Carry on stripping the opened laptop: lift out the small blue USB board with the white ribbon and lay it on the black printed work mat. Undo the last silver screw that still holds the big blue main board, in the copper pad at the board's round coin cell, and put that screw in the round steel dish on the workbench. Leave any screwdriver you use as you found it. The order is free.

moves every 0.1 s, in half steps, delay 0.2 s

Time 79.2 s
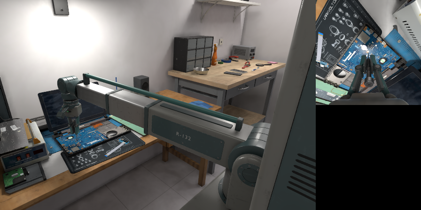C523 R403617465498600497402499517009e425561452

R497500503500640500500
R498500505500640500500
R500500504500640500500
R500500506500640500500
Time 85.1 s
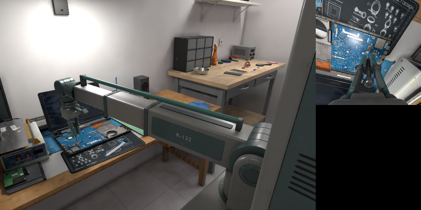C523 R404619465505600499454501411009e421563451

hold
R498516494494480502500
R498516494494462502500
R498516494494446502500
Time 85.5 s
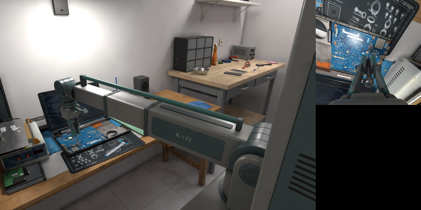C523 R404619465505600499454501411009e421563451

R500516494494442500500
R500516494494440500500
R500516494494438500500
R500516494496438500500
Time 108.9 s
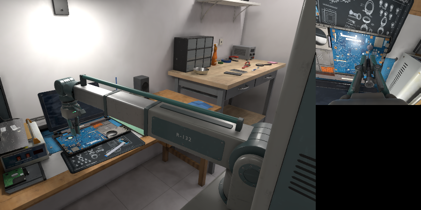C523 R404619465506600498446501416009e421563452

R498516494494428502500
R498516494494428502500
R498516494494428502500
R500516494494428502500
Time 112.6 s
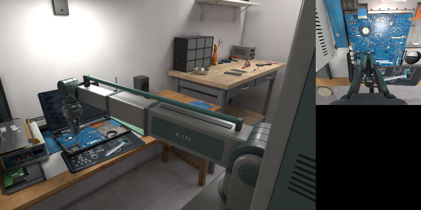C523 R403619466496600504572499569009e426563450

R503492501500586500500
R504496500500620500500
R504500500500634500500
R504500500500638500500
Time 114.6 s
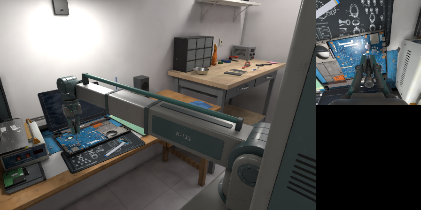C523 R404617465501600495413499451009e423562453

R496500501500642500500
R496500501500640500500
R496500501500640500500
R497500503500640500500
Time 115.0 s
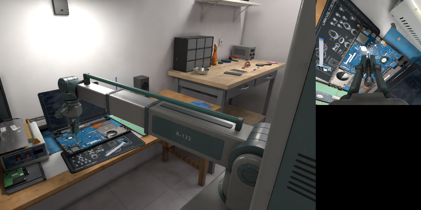C523 R403617465497600495404499527009e425562453

R497500503500640500500
R498500505500640500500
R498500505500640500500
R500500504501640502500
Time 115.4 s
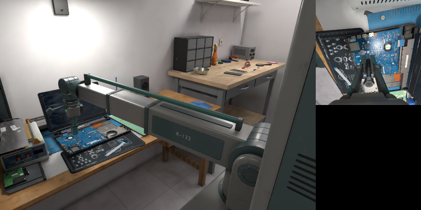C523 R403617465495600498451499587009e426562452

R500500504502634499500
R501500502502596499500
R501500502500554500500
R500500500
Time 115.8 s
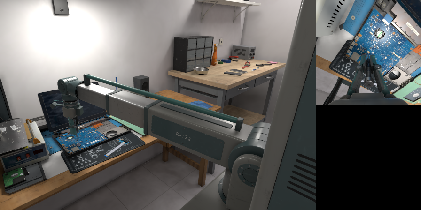C523 R403617466495600503525498597009e426562450

R500500500500506500500
hold
hold
hold
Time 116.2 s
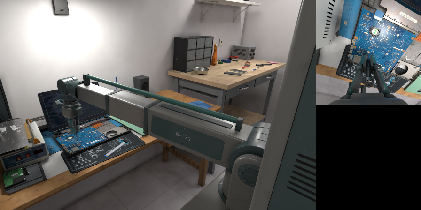C523 R403617466496600504539498592009e425562450

R500504500
R498506501
R498508501
R498508501
R500506500
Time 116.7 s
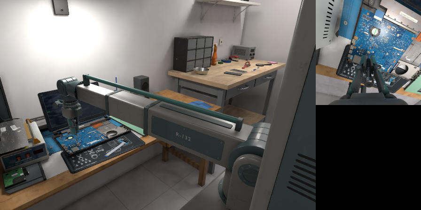C523 R403618466496600504539498592009e425562450

hold
hold
R500508500
R502514499500494500500
R501516497500462500500
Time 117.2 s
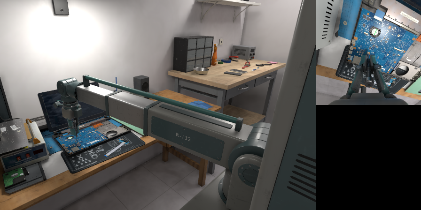C523 R402619466496600504539498592009e425563450

R500516496500424500500
R499516498499394498500
R497516499499380498500
R498516501499376498500
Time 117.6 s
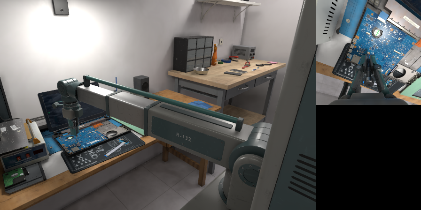C523 R402619466495600504524498597009e426563450

R496516501499374498500
R494516502500374500500
R492516501500376500500
R492516501501392502500
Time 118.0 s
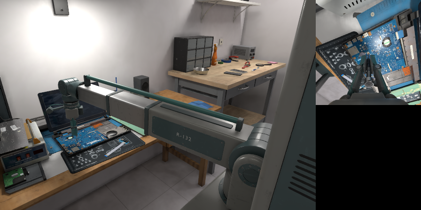C523 R402619465495600499459498591009e425563451

R492516501501410502500
R494516500500426504500
R494516500500432504500
R493516498500434504500
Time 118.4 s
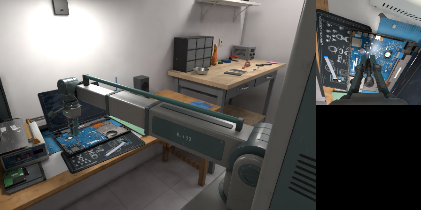C523 R402619465498600496414500550009e424563453

R493516498500434504500
R493516498500434504500
R494516496500434504500
R494516496498434505500
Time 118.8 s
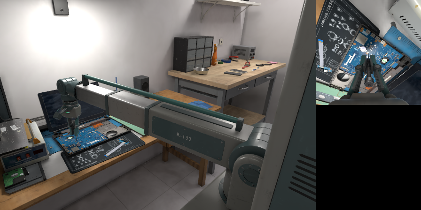C523 R403619465500600495401501516009e423563453

R494516496498434505500
R494516496497434503500
R494516496497434503500
R496516495497434503500
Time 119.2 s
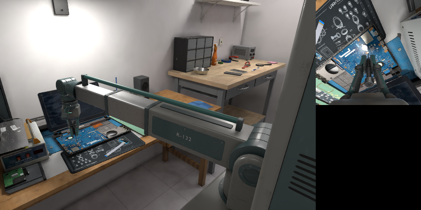C523 R403619464501600496402500480009e422563453

R496516495497434503500
R496516495495434504500
R498516494495432504500
R498516494494432502500
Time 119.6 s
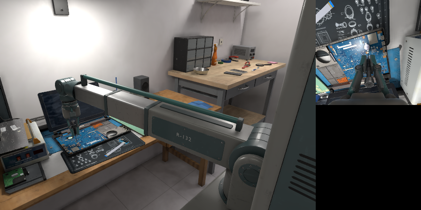C523 R403619464503600496415501447009e422563452

R498516494496434501500
R498516494496434501500
R500516494494434502500
R500516494494434502500
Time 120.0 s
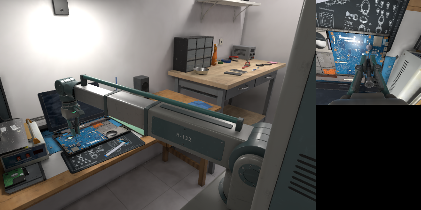C523 R404619464504600498440501420009e422563451

R500516494494434500500
R500516494496434500500
R500516496496434500500
R502516495494434500500
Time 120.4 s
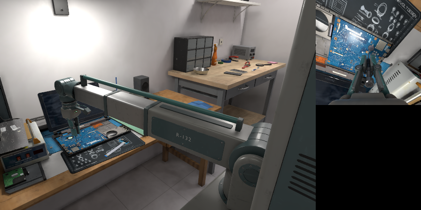C523 R404619464505600499471501404009e422563451

R502516495493434498500
R502516495495434498500
R502516495495434498500
R503516497495434498500
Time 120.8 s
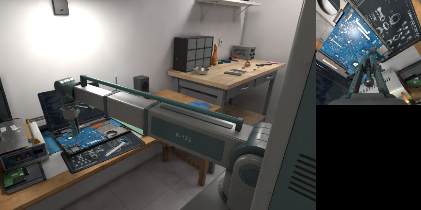C523 R404619465505600501507501400009e422563450

R503516497495434498500
R503516497495434498500
R504516499494434496500
R504516499496434495500
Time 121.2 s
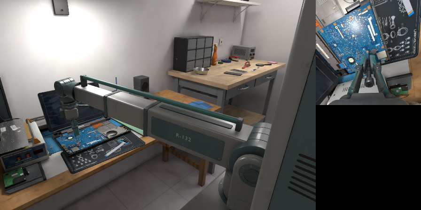C523 R405619465504600503541501409009e423563449

R504516499496434495500
R506516498497434497500
R504516500497434497500
R504516500496434495500
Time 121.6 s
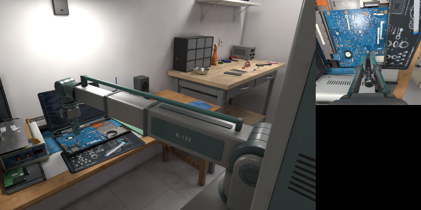C523 R405619466503600504571501429009e423563449

R504516500498434494500
R504516500498434494500
R504516500499434496500
R505516502498434494500
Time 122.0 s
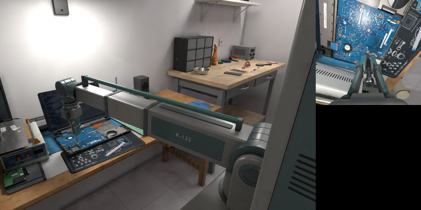C523 R404619466502600505591501459009e424563449

R503516503500434494500
R503516503500434494500
R503516503500434496500
R503516503500434496500
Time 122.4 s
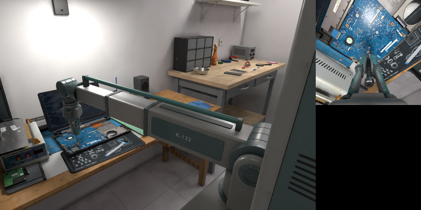C523 R404619466500600505600501494009e425563449

R504516505500436496500
R502516506500436496500
R502516506502436495500
R502516506502434495500
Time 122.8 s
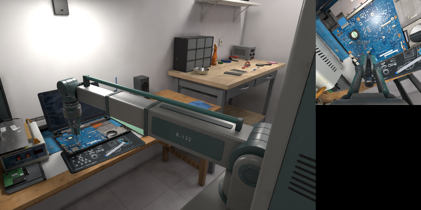C523 R404619466498600505596501529009e425563449

R500516506503438497500
R502516506503454497500
hold
hold
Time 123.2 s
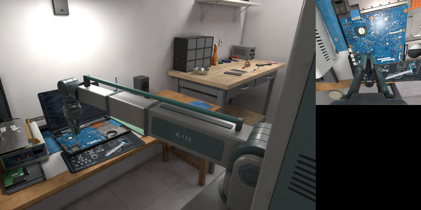C523 R403619466497600504580500560009e426563450

hold
hold
hold
hold
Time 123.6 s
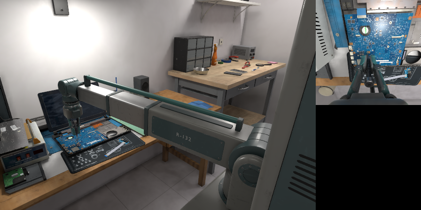C523 R403619466496600504573500569009e426563450

hold
hold
hold
R501510502
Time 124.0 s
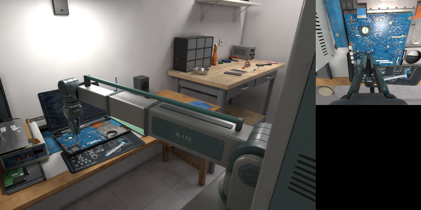C523 R403619466496600504573500569009e426563450

R497504499
R497498499
R500492500501506497500
R500492500500542500500
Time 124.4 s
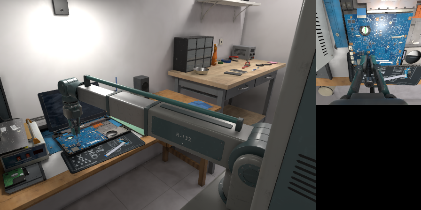C523 R403619466496600504573500569009e426563450

R503492501500586500500
R503498501500618500500
R503500501500634500500
R504500500500638500500
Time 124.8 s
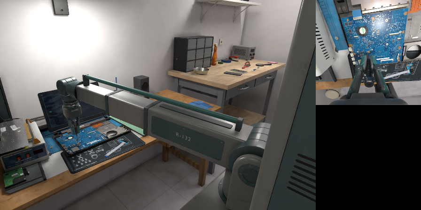C523 R403618466498600505584499554009e425562449

R504500500500640500500
R504500500499640498500
R504500499500640500500
R503500497500640500500
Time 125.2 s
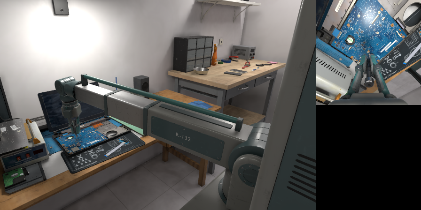C523 R404617466502600505598499482009e423562449

R502500495500640500500
R500500496500640500500
R500500496500640500500
R500500496500640500500
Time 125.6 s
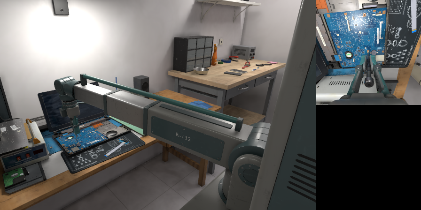C523 R404617466505600502557499418009e422562451

R500500496500640500500
R499500496500640500500
R499500496500640500500
R497500497498640501500
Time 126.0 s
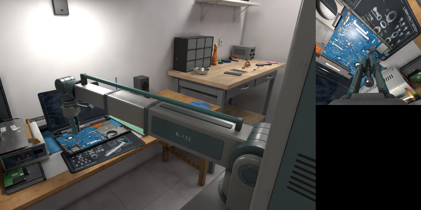C523 R405617465505600498483499402009e422562452

R497500497498640501500
R495500498500640500500
R495500498500640500500
R496500500500640500500
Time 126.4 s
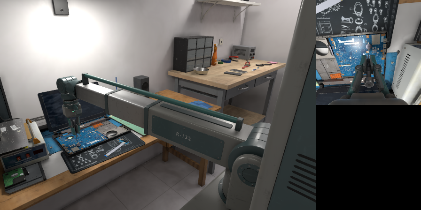C523 R404617465502600495418498443009e423562453

R496500501500640500500
R496500501500640500500
R496500501500640500500
R494500502500640500500
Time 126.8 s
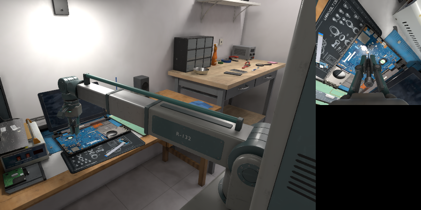C523 R403617465498600495401499517009e425562453

R495500504500642500500
R498500505500642500500
R500500504500640500500
R500500504500640500500
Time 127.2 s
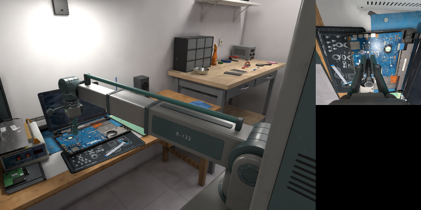C523 R403617465495600498442499582009e426562452

R500500504500632500500
R500502504500596500500
R499502503500554500500
hold
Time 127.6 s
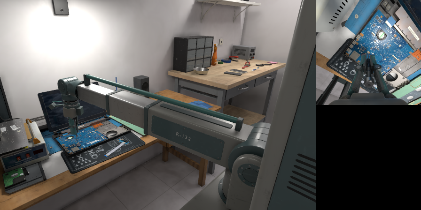C523 R402617466495600502516499599009e426562450

R500504500
hold
R500504500
R500504500
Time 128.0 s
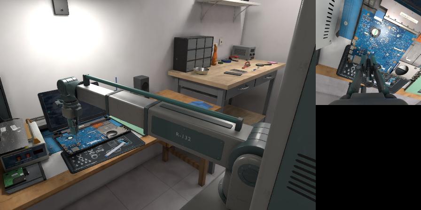C523 R402618466496600503539499592009e425562450

R500504500
R500504500
hold
hold
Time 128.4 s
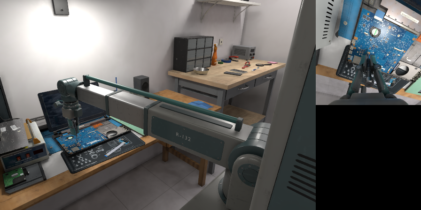C523 R402619466496600503539499592009e425563450

R500508500
R500514500500494500500
R499516498502462499500
R499516496502424499500
R497516497500394500500
R497516499500380500500
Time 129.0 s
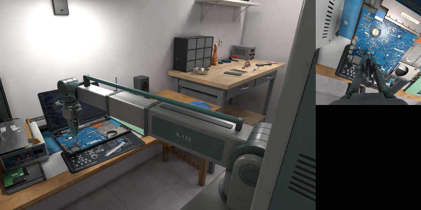C523 R402619466495600503535499594009e425563450

R496516500499376498500
R495516498500374500500
R495516498500374500500
R495516498499380503500
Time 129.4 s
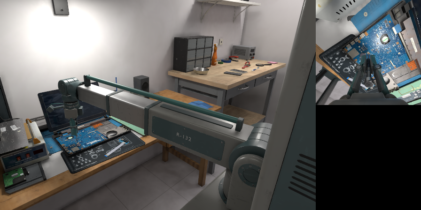C523 R402619465495600500475498597009e425563451

R493516498499412503500
hold
hold
hold
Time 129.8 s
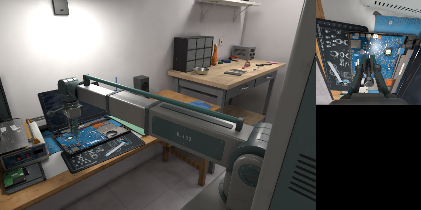C523 R402619465497600497422500562009e424563452

hold
hold
hold
hold
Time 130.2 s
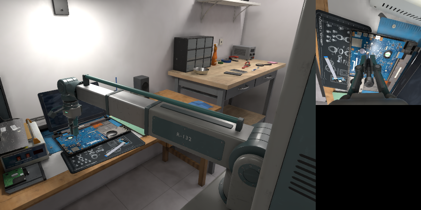C523 R402619465498600497417500556009e424563452

R493516498500478504500
R493516498500458504500
R492516497500442504500
R494516496499436503500
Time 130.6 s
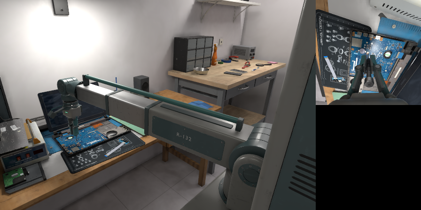C523 R402619465498600497416500554009e424563452

R494516496499434503500
R494516496497434503500
R496516495497434503500
R496516495495434504500
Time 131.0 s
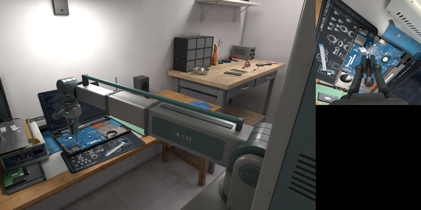C523 R403619464499600496403500524009e423563452

R498516494497434503500
R498516494497434503500
R498516494497434503500
R498516494494434502500
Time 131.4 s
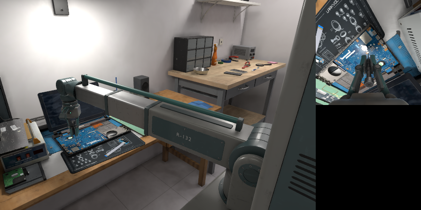C523 R403619464501600496401500489009e423563452

R498516494494434502500
R500516494496434501500
R500516494496434501500
R500516494496434501500
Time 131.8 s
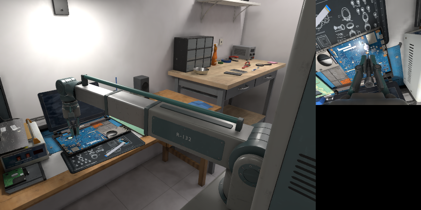C523 R404619464502600496411500454009e422563452

R500516494494434500500
R502516495494434500500
R502516495494434500500
R502516495496434500500
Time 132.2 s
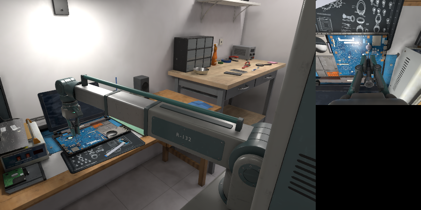C523 R404619464503600498433500426009e422563451

R502516495495434498500
R502516495495434498500
R503516497495434498500
R505516496495434498500
